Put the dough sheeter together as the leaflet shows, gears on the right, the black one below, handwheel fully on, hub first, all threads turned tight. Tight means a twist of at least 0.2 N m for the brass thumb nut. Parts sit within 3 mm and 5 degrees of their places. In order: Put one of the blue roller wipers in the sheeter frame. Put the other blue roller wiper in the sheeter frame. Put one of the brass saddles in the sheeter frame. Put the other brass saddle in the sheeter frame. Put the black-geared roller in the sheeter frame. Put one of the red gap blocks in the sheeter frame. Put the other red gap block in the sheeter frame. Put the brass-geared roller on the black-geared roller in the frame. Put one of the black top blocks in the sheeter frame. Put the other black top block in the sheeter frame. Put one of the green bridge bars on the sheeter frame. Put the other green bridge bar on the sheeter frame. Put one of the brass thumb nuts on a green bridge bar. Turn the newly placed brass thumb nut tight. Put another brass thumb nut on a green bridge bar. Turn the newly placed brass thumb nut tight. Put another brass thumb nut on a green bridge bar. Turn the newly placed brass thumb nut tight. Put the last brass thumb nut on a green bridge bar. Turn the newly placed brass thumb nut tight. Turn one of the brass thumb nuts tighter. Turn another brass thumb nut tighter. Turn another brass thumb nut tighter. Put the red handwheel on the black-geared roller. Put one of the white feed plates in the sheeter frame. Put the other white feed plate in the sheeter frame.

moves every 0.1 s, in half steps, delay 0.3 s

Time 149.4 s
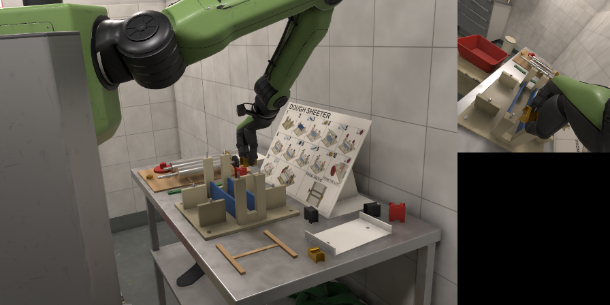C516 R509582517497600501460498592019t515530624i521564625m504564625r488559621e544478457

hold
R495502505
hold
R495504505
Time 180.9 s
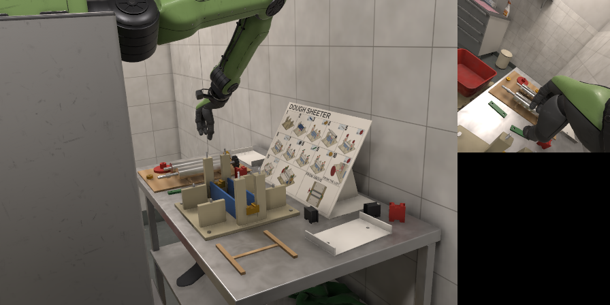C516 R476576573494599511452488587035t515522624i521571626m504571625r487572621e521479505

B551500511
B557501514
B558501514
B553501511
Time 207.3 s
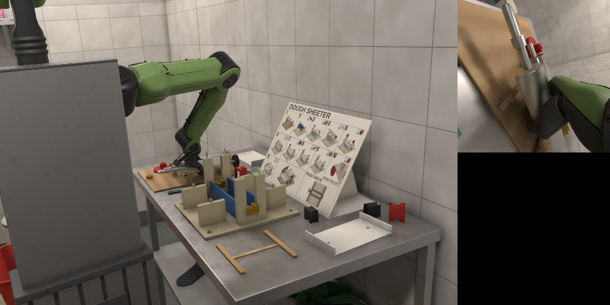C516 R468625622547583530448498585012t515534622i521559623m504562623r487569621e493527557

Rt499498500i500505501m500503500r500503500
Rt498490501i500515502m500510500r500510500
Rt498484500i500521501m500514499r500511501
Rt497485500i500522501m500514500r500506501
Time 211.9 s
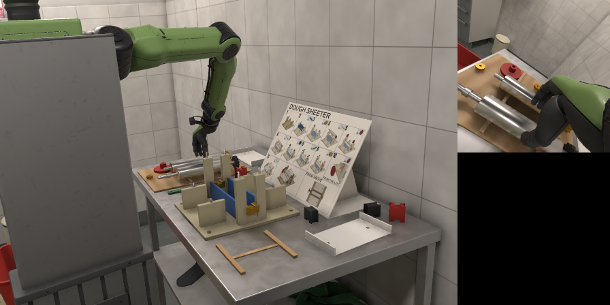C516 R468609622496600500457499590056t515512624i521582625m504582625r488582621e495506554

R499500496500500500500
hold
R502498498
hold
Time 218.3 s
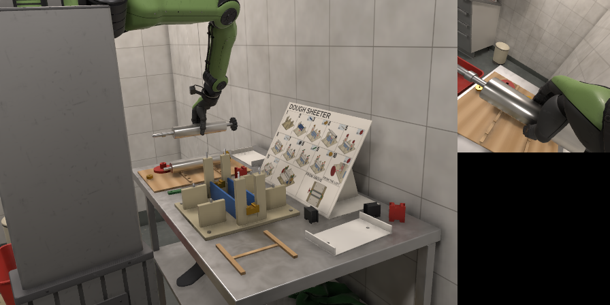C516 R469584621492600496458500591034t516523624i521572625m504572626r488573621e496482554

R499490496
R499482496
R499476496
R499476496
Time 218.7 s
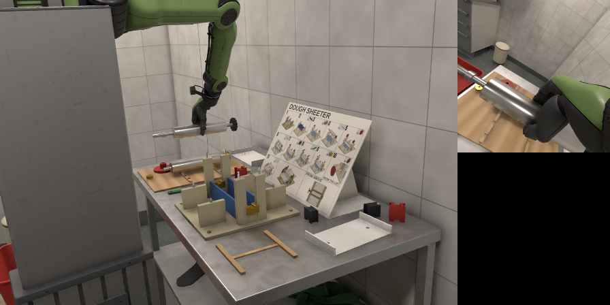C516 R469585622492600496458500591034t516523624i521572625m504572626r488573621e496483554

hold
hold
hold
hold
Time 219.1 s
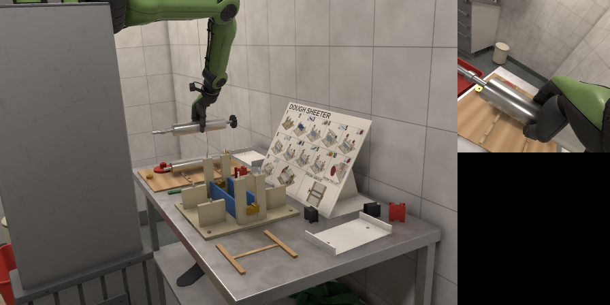C516 R469582621492600496458500591034t516523624i521572625m504572626r488573621e496479554

hold
R505508487506508501500
R511522475513516501500
R513532465515520503500
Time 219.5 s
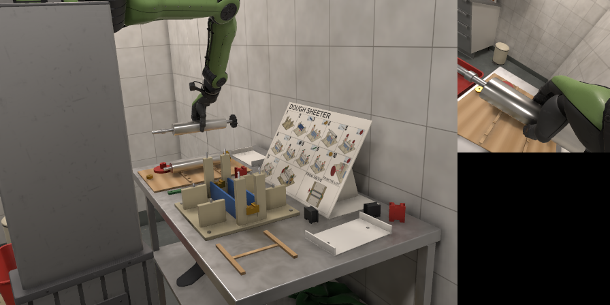C516 R469581621492600496458500591034t516523624i521572625m504572626r488573621e496479554

R507536464515524503500
R498536464513526501500
R489532468513526501500
R484526473511528502500e509578445
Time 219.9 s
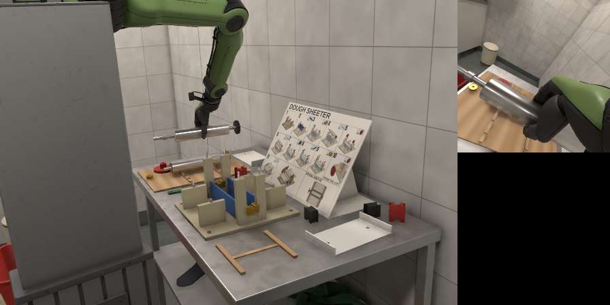C516 R471589616491599507472491596034t515523624i521572625m504572626r487573621e503491542

R482522475506528501500e501572455
R485518479504528499500e494562464
R486512484504528499500e490558471
R488506490502530500500e487556478
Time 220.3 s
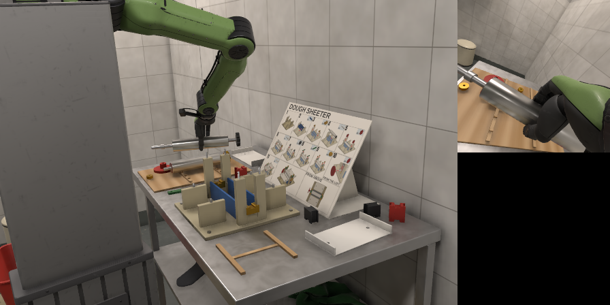C516 R469596611492598515490484598034t515523624i521572625m504572626r488573621e506504532

R487500495502528500500e485550485
R487494497502526500500e484542491
R489490498502522500500
R493490497500516500500
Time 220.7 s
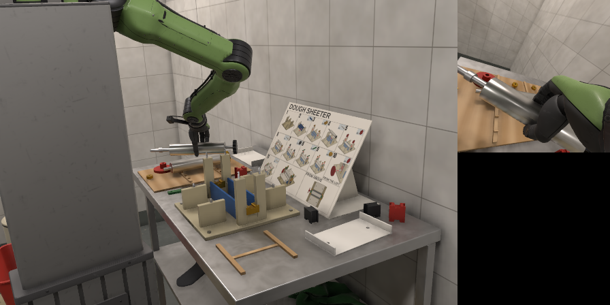C516 R466600610497598519515482597034t515523624i521572625m504571626r488573621e502520524

R495492497500510502500
hold
R499494494500502500500
hold
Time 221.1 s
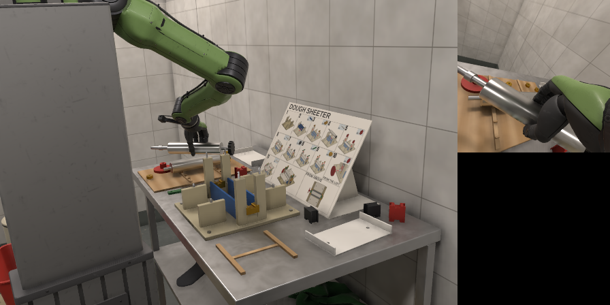C516 R464599611499598519527482594034t515523624i521572625m504571626r488573621e499525523

hold
hold
hold
hold
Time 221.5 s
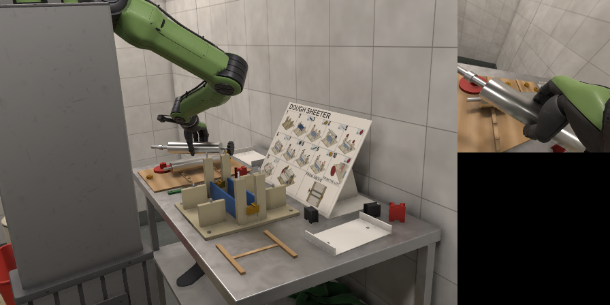C516 R464599611499598519528482594034t515523624i521572625m504571626r488573621e499526523

R500496492
hold
R498494492
Rt501533488i500480494
hold
B504500495
B516500481
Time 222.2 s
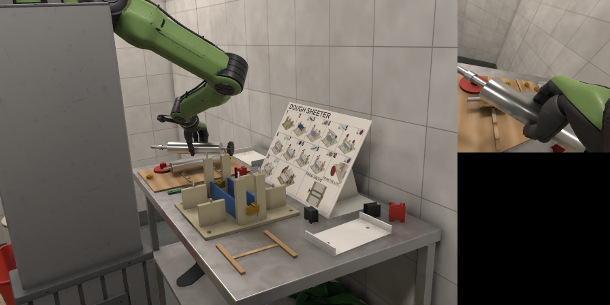C516 R464599611499598519528482594034t515523624i521572625m504571626r488573621e499526523

R501496494 B530499464
B536499457
B532499463
B518500479
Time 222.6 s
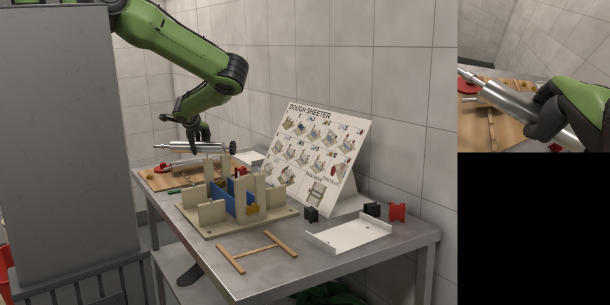C516 R467598611500598520532481593034t515523624i521571625m504571625r488573621e499526523

B505500489
R500490482 B499500487
B498500473
R501494494 B499500459
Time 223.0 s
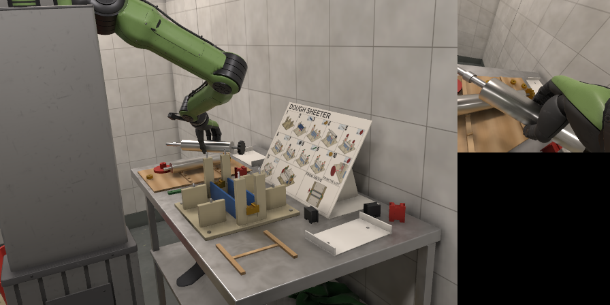C516 R476600616502598519540482590034t515523624i521571625m504571626r488573621e499525524

B500500447
B501500438
B500500431
R499494488 B500500427
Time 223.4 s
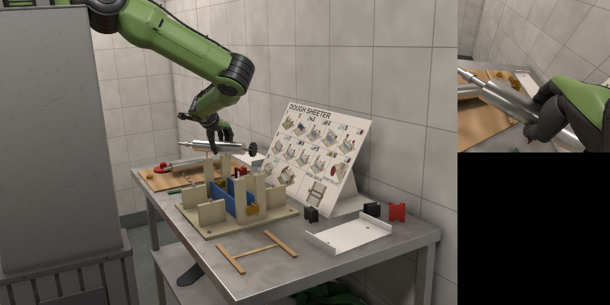C516 R491599605504598519550482585034t515523624i521571625m504571626r488573621e504525511

B500500426
B500500427
B500500431
B500500436
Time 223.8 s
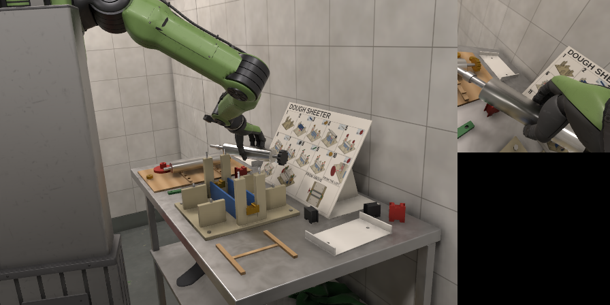C516 R515599584507598518565482573034t515523624i521571625m504571626r488573621e509525493

B500500444
B500500455
B500500468
R494494499 B500500482
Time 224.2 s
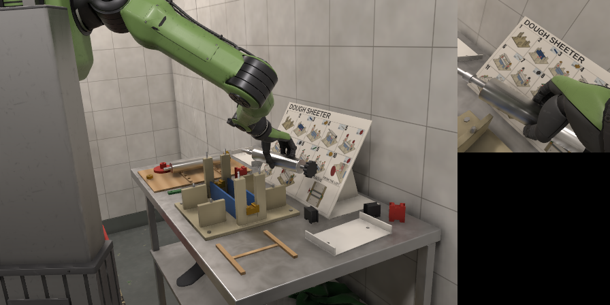C516 R535599558510598516579482559034t515523624i521571625m504571626r488573621e510525470

hold
R494496501
hold
hold
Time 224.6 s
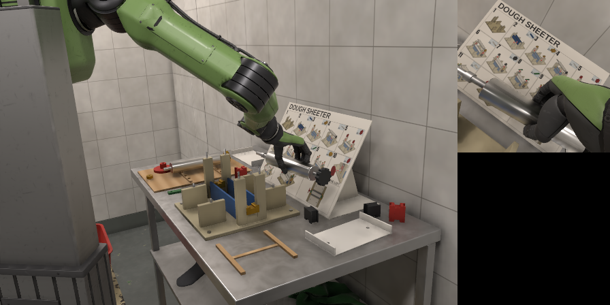C516 R541599546512598515584482552033t515523624i521571625m504571625r488573621e509525458

hold
R473486500498502500500
R448478507496504501500
R431468511497506503500
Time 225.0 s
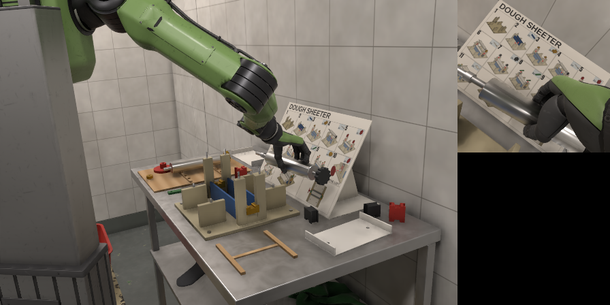C516 R541599547512598515584482552034t515523624i521571625m504571625r488573621e509526458

R426464508497506503500t503533488r501496499
R425458504497504503500
R429454501497504503500
R429454495497504503500
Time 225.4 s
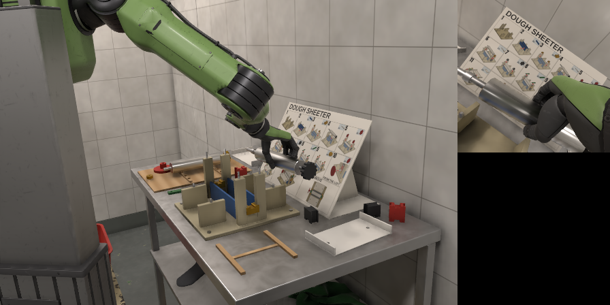C516 R529594549511599512586484549034t515523624i521571625m504571626r488573621e506530458

R430456488497504505500
R428464480495504507500
R427474475496504509500
R433492475497504513500
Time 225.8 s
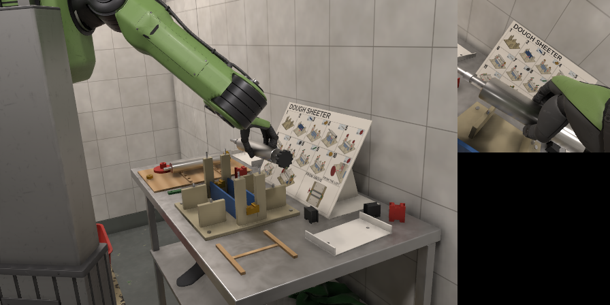C516 R516585549510599510587487547034t516523624i521571625m504571625r488573621e504533459

R442506480497504515500
R456510485499504513500
R471508490500502508500
R485504495499502504500
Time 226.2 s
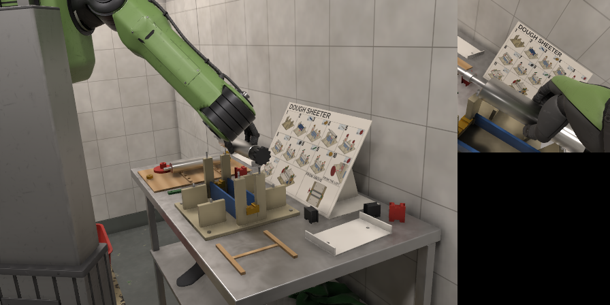C516 R502582545503600507590495544034t516523624i521571625m504571625r488573621e498539457

hold
hold
hold
hold
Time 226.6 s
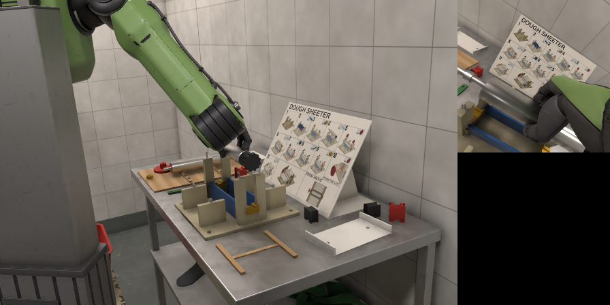C516 R497584543497600506591500542033t516523624i521571625m504571625r488573621e492543456

hold
R497496497
hold
hold
R497496497
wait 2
R498498498500498500500
R496502501
R496500499502498502500
hold
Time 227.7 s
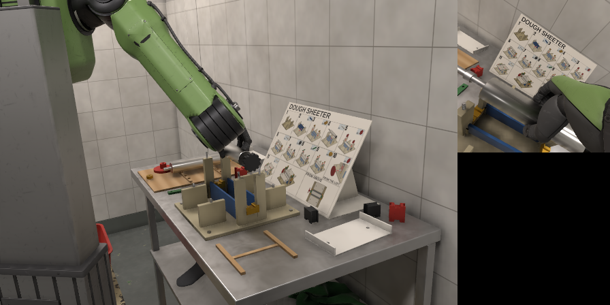C516 R497584543497600506591500542033t516523624i521571625m504571625r488573621e492543456

hold
hold
R497500497
R497512497e497518505
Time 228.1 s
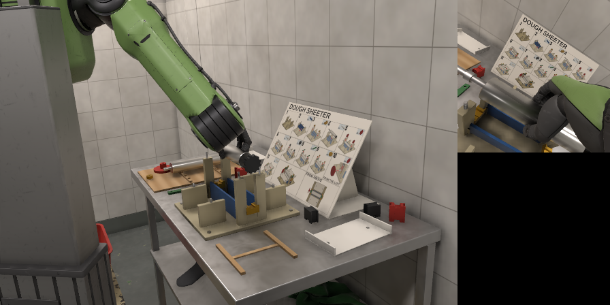C516 R497585544497600507590500543033t516523624i521571625m504571625r488573621e492543456

R497526497e499536504
R497538497e497546505
R498548498e495548503
R498546498e495548503
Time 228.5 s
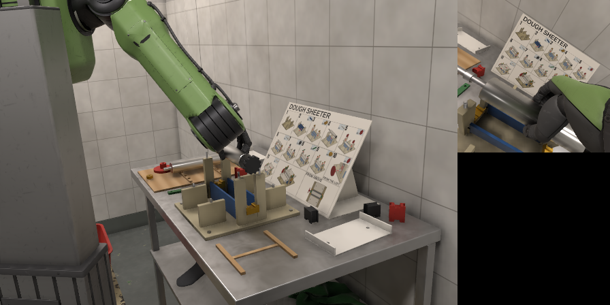C516 R497587544497600507590500543033t516523624i521571625m504571625r488573621e492544456

R495540497500500498500e497546503
R495538497e498546502
R495538497e499546504
R495538497e499546504
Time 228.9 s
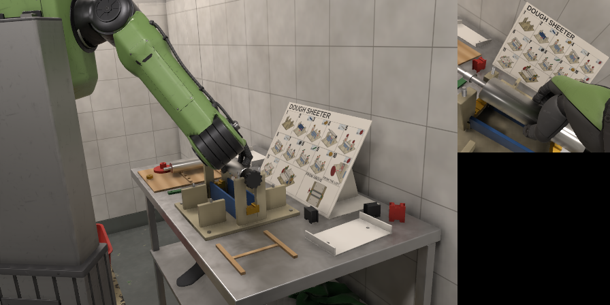C516 R497597544496600507590501543033t516523624i521571625m504571625r488573621e491554456

R498532498e501544506
R498518498e501534506
hold
hold
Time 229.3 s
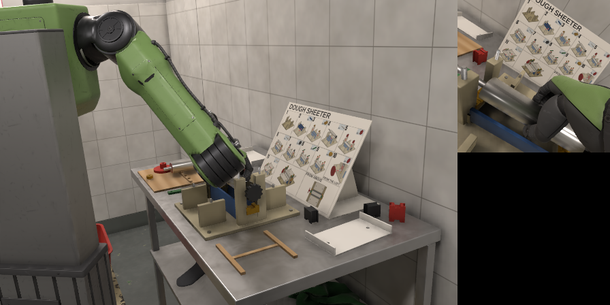C516 R497607544496600506590501543033t516523624i521571625m504571625r488573621e491564456

hold
hold
R497502497t502529491i499483496m500490497r500497500
Rt501512498i499493499m500496499r500499500
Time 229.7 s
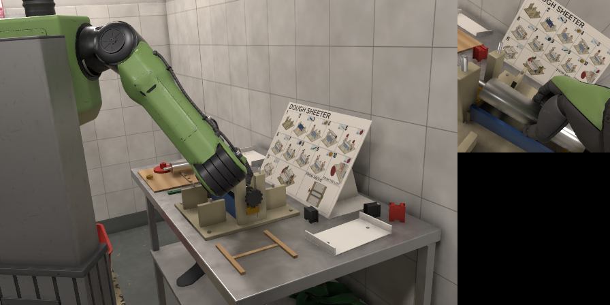C516 R497610544497600507590500543033t516523624i521571625m504571625r488573621e492568456

Rt500499500i500501500m500501500r500501500
Rt500498500i500502500m500502500r500502500
Rt500498500i501503500m500503500r500503500
Rt500499499i500502499m500503499r500504500
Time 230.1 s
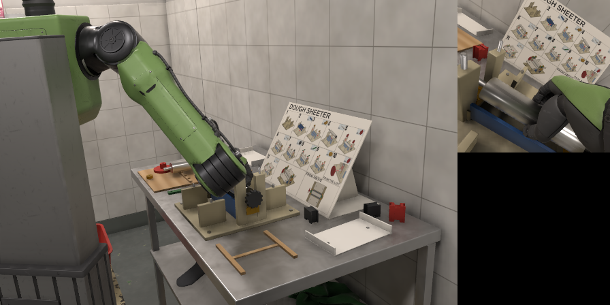C516 R496610544496600506590500543035t516522625i521572625m504572626r488573622e491568456

Rt500493500i500506500m500506500r500507500
Rt500494500i500504500m500504500r500504500
Rr500501500
hold
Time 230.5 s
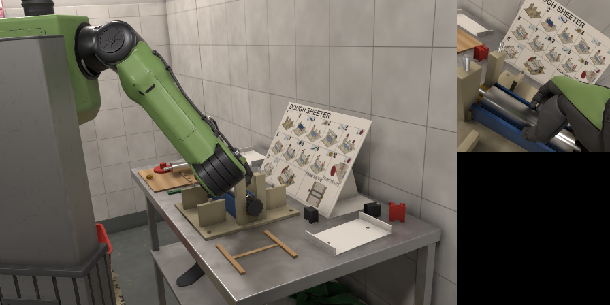C516 R496610544497600507590500543042t516519624i521576625m504576625r488577622e491568456

hold
hold
Rt499500500
Rr499500500
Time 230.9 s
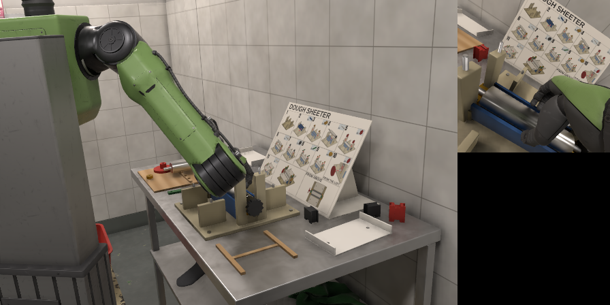C516 R496610544497600507590500543051t516514624i521579625m504579626r488580622e492568456

R502500498
R502500500
hold
hold
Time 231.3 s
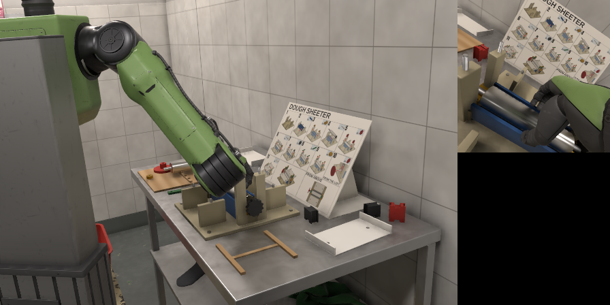C516 R496610544497600506590500543051t515514624i521579625m504579626r488580622e492568456

hold
hold
hold
hold
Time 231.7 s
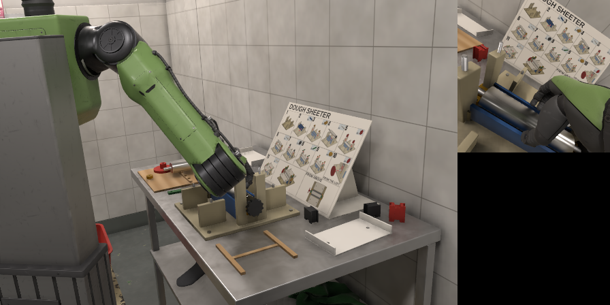C516 R497610544497600506590500543051t515514624i521579625m504579626r487580622e492568456

hold
hold
R500492498e500494500
R500478498e500478500
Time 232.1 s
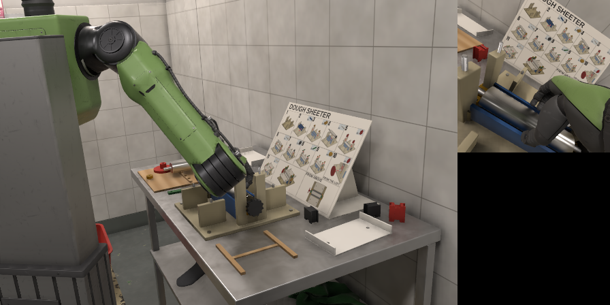C516 R497610544497600506590500543051t515514624i521579625m504579626r487580622e492568456

R502462498e500464502
R502454498e500456502
R502454498e500456502
R500464498e498462500
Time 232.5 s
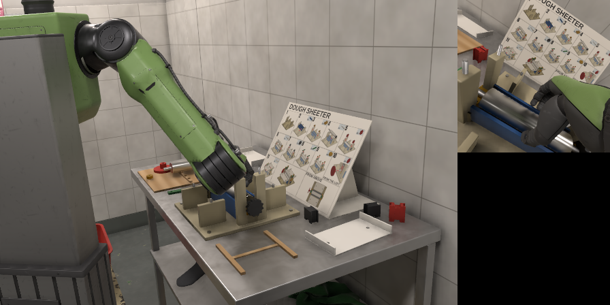C516 R496606544497600507590500543051t515514624i521579625m504579626r487580622e492564456

R500480498e498478500
hold
hold
hold
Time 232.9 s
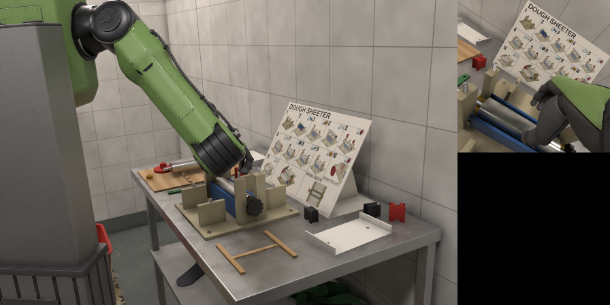C516 R496597544497600507590500543051t515514624i521579625m504579626r487580622e492555456

R500500498
Rt500501500i500499500m500499500r500499500
R508502500503496497500t500504500i499498500r500498500
R523506503507490494500t501511499i499494500m500496499
